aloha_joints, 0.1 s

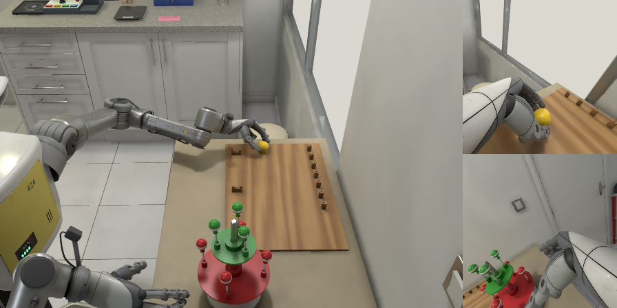R joints 56 65 -20 143 -127 87 -51, 510 -120 258, 43 73 -53, 85 -52 -2, 104, tips 9 -10 133, 25 112 135, 7 113 135, -11 113 131. L joints -5 70 -3 104 20 -46 124, 612 650 43, 73 -23 -65, -31 -95 0, 37, tips 14 -23 134, 25 -75 136, 7 -77 135, -11 -44 71. Torso joints 651. Base. Camera 752 -586 986, -16 76 -62, 98 20 0
[-0.090, 1.216, -0.053, 1.811, 0.348, -0.809, 2.160, 0.35, 0.014, -0.023, 0.134, 0.025, -0.075, 0.136, 0.007, -0.077, 0.135, -0.011, -0.044, 0.071, 0.972, 1.132, -0.349, 2.496, -2.220, 1.520, -0.883, 1.00, 0.009, -0.010, 0.133, 0.025, 0.112, 0.135, 0.007, 0.113, 0.135, -0.011, 0.113, 0.131, 0.651, 0.000, 0.000, 0.000]

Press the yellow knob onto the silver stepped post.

[-0.091, 1.216, -0.053, 1.812, 0.347, -0.810, 2.160, 0.19, 0.014, -0.022, 0.134, 0.025, -0.068, 0.136, 0.007, -0.077, 0.134, -0.011, -0.044, 0.070, 0.972, 1.132, -0.349, 2.496, -2.220, 1.520, -0.883, 1.00, 0.009, -0.010, 0.133, 0.025, 0.112, 0.135, 0.007, 0.113, 0.135, -0.011, 0.113, 0.131, 0.651, 0.000, 0.000, 0.000]
